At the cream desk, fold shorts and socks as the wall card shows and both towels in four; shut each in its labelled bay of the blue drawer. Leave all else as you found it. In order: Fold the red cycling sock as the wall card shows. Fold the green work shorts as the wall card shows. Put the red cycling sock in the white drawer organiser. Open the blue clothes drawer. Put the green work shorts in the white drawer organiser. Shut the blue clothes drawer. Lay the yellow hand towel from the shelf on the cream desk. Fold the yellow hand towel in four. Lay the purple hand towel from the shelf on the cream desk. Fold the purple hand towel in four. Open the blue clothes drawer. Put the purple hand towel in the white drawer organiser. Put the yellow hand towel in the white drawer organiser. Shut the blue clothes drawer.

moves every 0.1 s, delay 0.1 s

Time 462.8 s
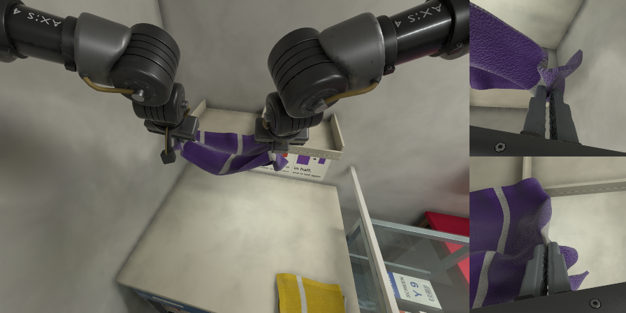C540 R530581357505579562600500492004e578497309 L464581365489579560403479509006e420499310 E500540

L500500499500500500500
hold
hold
hold
hold
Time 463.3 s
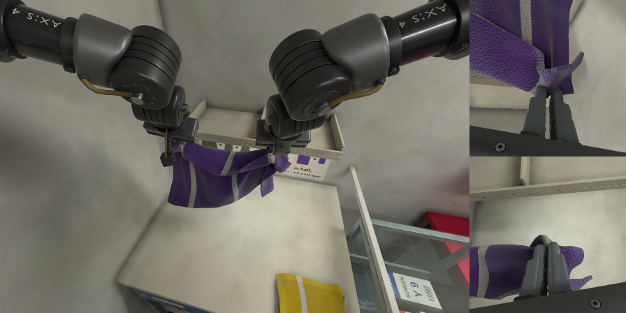C540 R530581357505579561600500492004e578497308 L464581365489579560403479509006e420499309 E500540

hold
hold
hold
hold
L500500500
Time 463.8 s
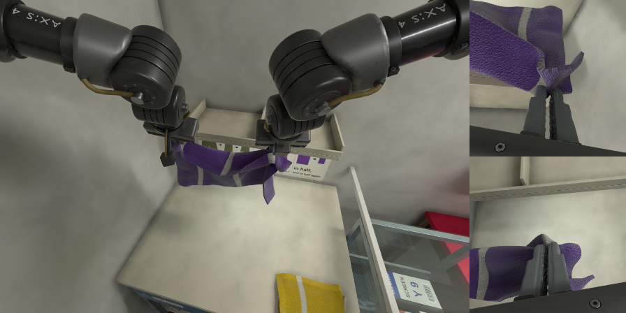C540 R529581357505579561600500492004e578497308 L464581365489579560403479509006e420499310 E500540

R500502499 L500502500
R500507499e499506499 L501507499e501506499
R500515500e499514499 L500515499e501514499
R500522500e500521500 L500522500e501521499
R500527501e500525502 L500527501e500525502
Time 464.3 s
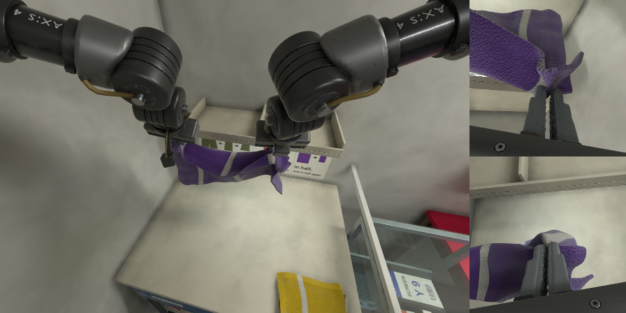C540 R529581357505579562600500492004e578497309 L464581365489579560403479509006e420499310 E500540

R500528500e499526502 L500528501e501526502
R500526500e500525501 L500526500e500525501
R500523499e500524500 L500523499e500523500
R500521499e501523500 L500522498e499523500
R501520499e501521499 L500520499e499522499
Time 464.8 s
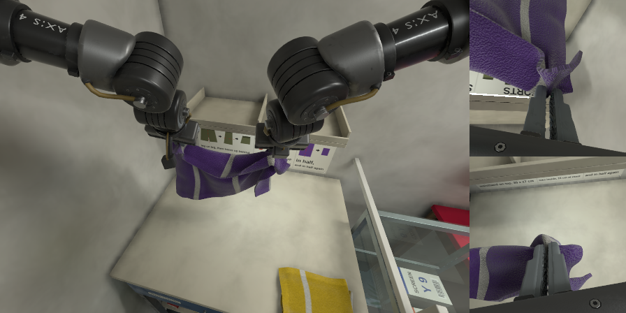C540 R529583357505579561600500492004e578498309 L464583365489579560403479509006e421499310 E500540

R500522500e500522499 L500522500e500523500
R500524500e500523500 L500524500e500523500
R500523500e500523500 L500523500e500523500
R500522500e500522500 L500522500e500522499
R500517500e501520498 L500518500e499520498
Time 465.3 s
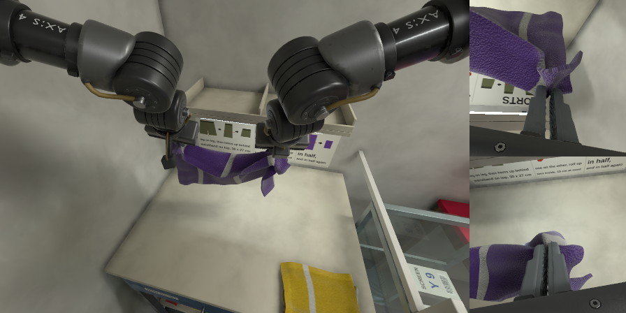C540 R529583357505579561600500492004e578498309 L464583365489579560403479509006e421499310 E500540

R500511499e501514497 L500511499e499514497
hold
hold
hold
L500501500
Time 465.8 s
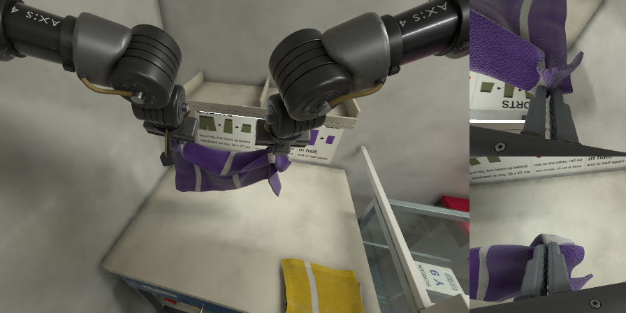C540 R529581357505579562600500492004e578496308 L464581365489579560403479509006e420499310 E500540

hold
hold
hold
hold
hold
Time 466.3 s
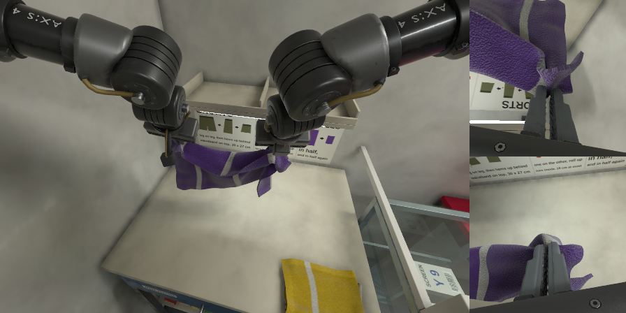C540 R529581357505579562600500492004e578497308 L464581365489579560403479509006e420499310 E500540

hold
E500502
E500517
E500537
E500549
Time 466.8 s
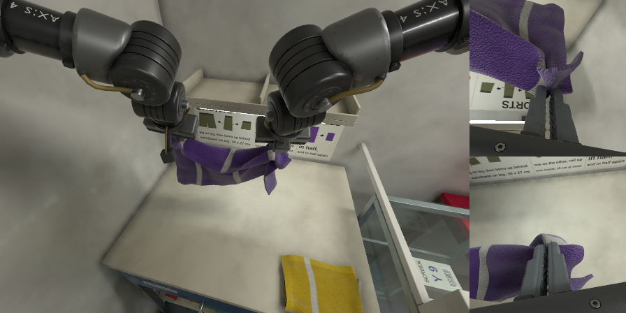C543 R530580357505579561600500492004e578496309 L464580365489579560403479509006e420498310 E500543

E500542
hold
hold
hold
hold
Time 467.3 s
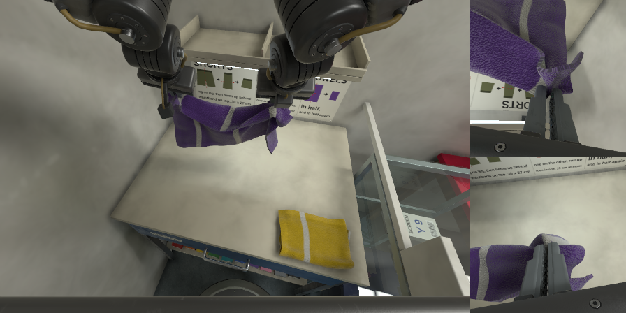C552 R530577359505579561600500492004e578493310 L465577367489579560403479509006e421495312 E500552

hold
hold
hold
hold
hold
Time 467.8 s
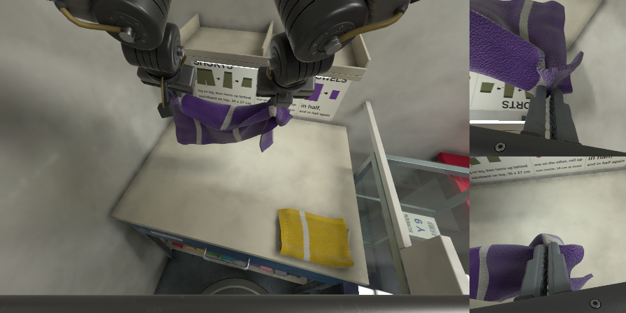C552 R530577359505579561600500492004e578493310 L465577367489579560403479509006e421495312 E500552

hold
hold
hold
hold
hold
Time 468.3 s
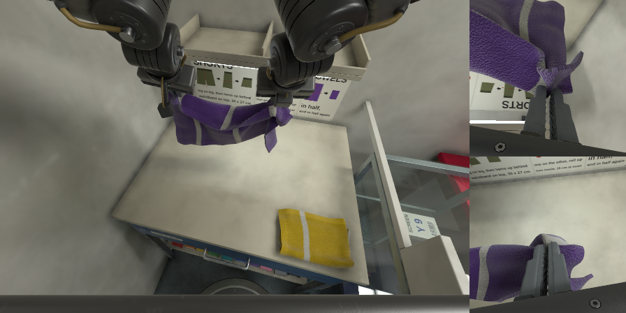C552 R530577359505579561600500492004e578493310 L465577367489579560403479509006e421495312 E500552

hold
hold
hold
hold
hold
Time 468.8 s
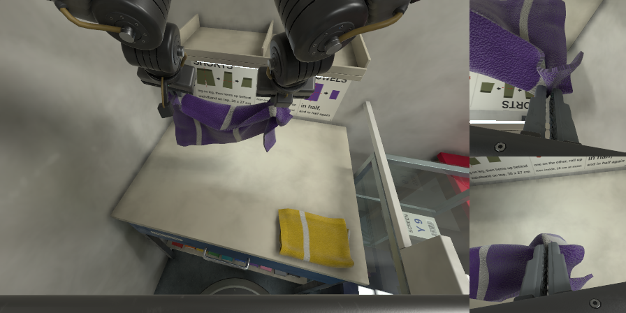C552 R530577359505579561600500492004e578493310 L465577367489579560403479509006e421495312 E500552

hold
hold
hold
hold
hold
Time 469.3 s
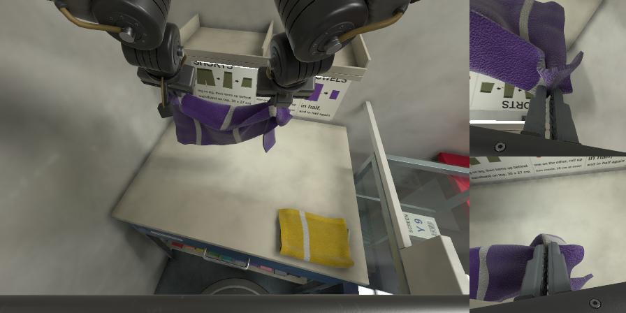C552 R530577359505579561600500492004e578493310 L465577367489579560403479509006e421495312 E500552

hold
hold
hold
hold
hold
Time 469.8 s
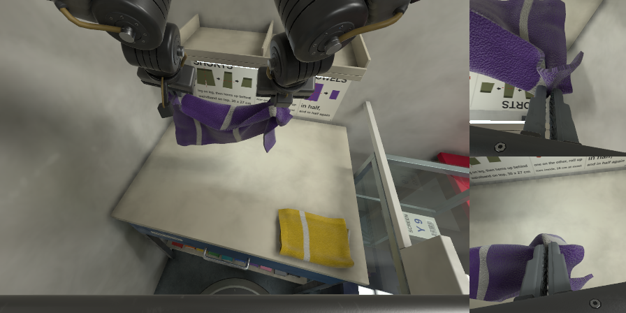C552 R530577359505579561600500492004e578493310 L465577367489579560403479509006e421495312 E500552

hold
hold
hold
hold
hold
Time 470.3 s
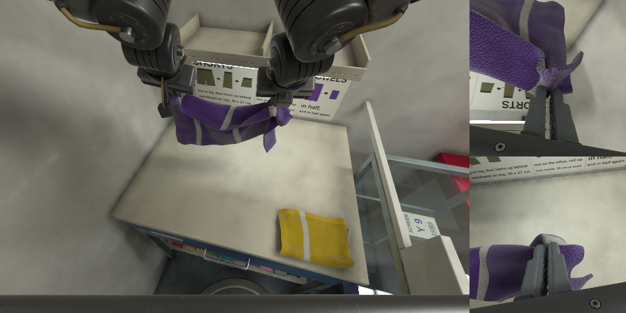C552 R530577359505579561600500492004e578493310 L465577367489579560403479509006e421495312 E500552

hold
hold
hold
hold
R504507502500501500500 L503505505500501500500
R508514505 L505509510500501499500
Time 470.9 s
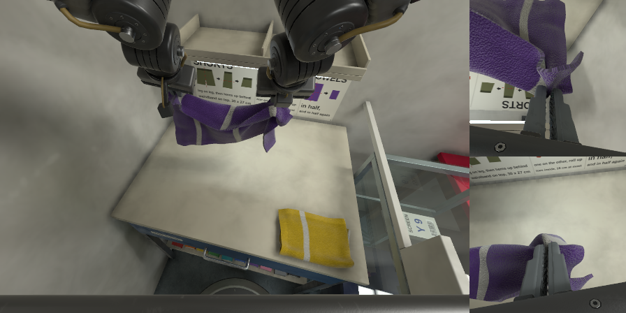C552 R530577359505579562600500492004e578493311 L465577367489579560403479509006e421495313 E500552

R511518507500501500500 L507513513499502499500
R511518508500501500500 L507513514499502499500
R511518506500502500500 L508513513499502499500
R510517505 L507512511500502498500
R510517505500502500500 L507511511
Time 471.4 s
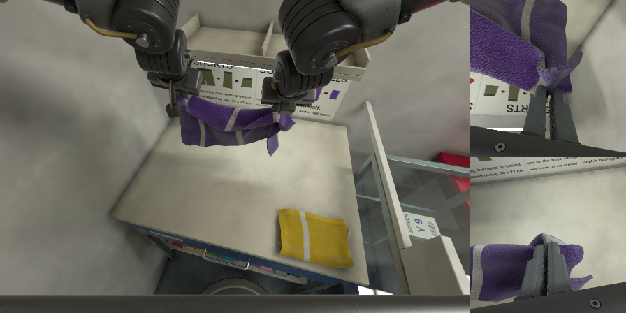C552 R535586362507579561599500489004e581500315 L468583374492580559403481512006e422501317 E500552

R510517506 L507512512500502499500
R510518506500502500500 L507512513499502499500
R511518506 L507513513499502499500
R510518506500502500500 L507512512500502498500
R510517506 L507512511500502499500
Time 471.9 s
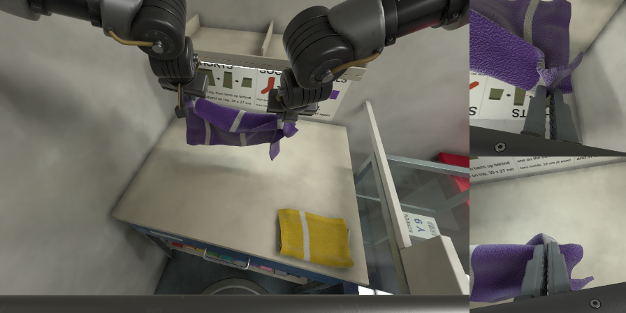C552 R540595365508579561599500486004e584507318 L472590380496581559403483516006e424507321 E500552

R510517506500502500500e504511505 L507511512500502499500
R511517506 L507512512499502499500
R511518506501502500500 L507512513499502498500
R510517506 L507512512
R506511504 L504507508500501499500
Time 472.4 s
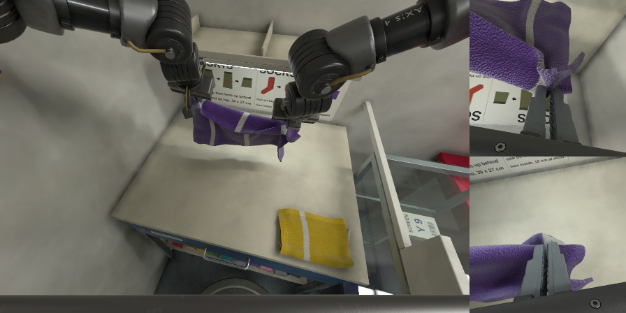C552 R546605369510578561599500483004e587513321 L476596387500582558403486519006e426514324 E500552

hold
L500499499
hold
R500499499
hold
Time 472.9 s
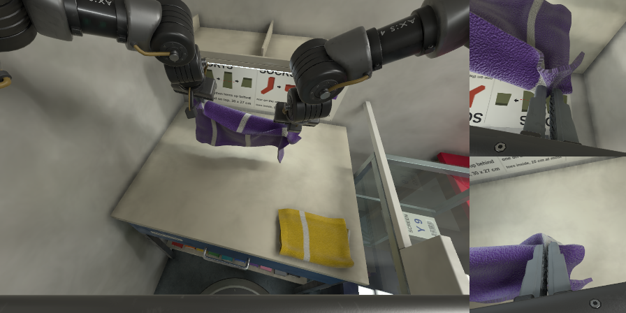C552 R546606369510578561599500483004e588514322 L476597388500581558403486520006e426514325 E500552

hold
L500500500
hold
R500499500
L500500500
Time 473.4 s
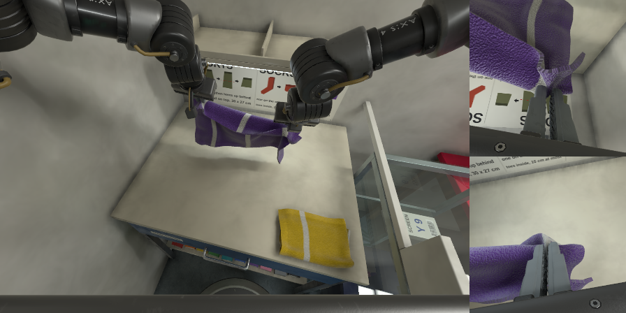C552 R546606369510578561599500483004e588514321 L476597388500581558403486520006e426514324 E500552

hold
hold
hold
hold
hold
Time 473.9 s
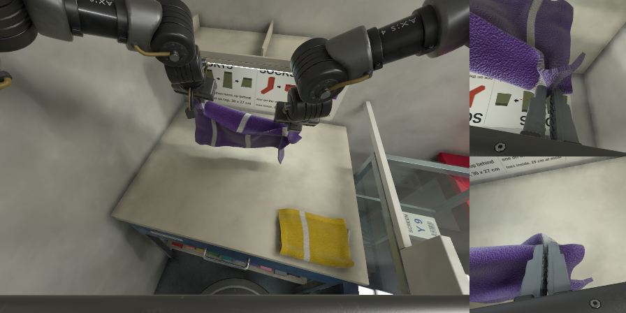C552 R546606369510578561599500483004e588514321 L476597388500582558403486520006e426514324 E500552

hold
hold
hold
hold
hold
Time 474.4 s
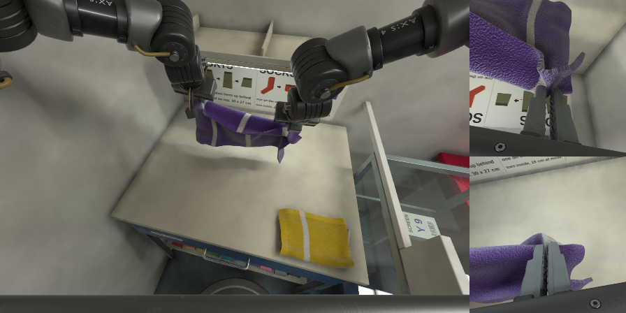C552 R546606369510578561599500483004e588514321 L476597388500582558403486520006e426514324 E500552

hold
hold
hold
hold
hold
hold
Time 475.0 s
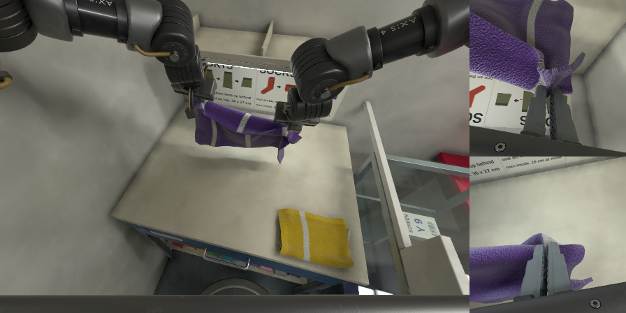C552 R546606369510578561599500483004e588514321 L476597388500581558403486520006e426514324 E500552

hold
hold
hold
hold
hold
hold
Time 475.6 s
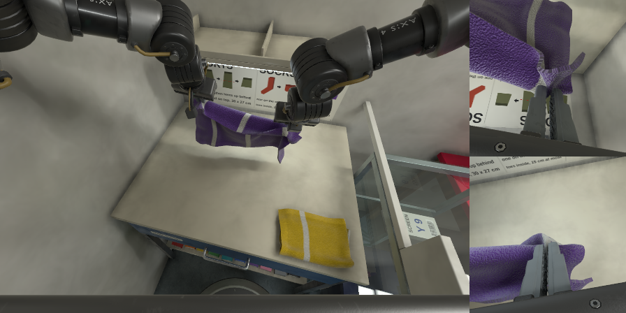C552 R546606369510578561599500483004e588514321 L476597388500581558403486520006e426514324 E500552

hold
hold
hold
R504506498499501500500 L503506498
R508513497 L507513497
R510517497 L510518497e512508504
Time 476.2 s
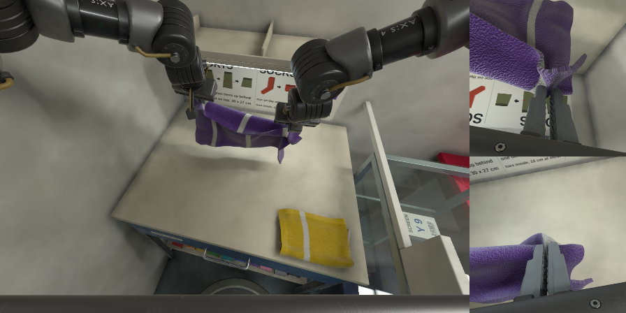C552 R548609369510579560598500483004e589516322 L478600387500582558403486520006e427516325 E500552

R510517497 L511517498
R509516497 L509517498
R506517497500500499500 L504517497
R499515499499500499500 L498515499
R493513501 L494513500
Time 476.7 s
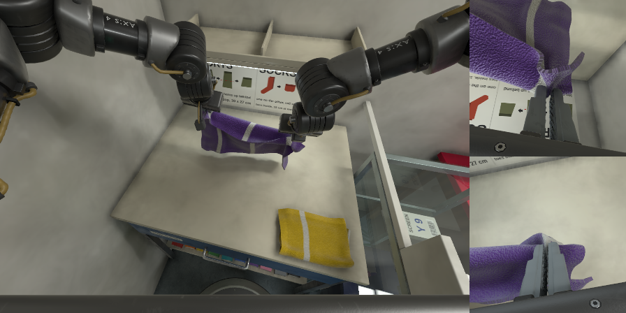C552 R551616368511579560599500483004e590522324 L480608386500581558403486520006e431520327 E500552

R490510502499500500500 L490510502499500500500
R489508502499500500500e489504504 L489509502
R489507502e488503504 L489507502
R488507501499500500500e487503504 L488507502
R488507501 L487507502499500500500
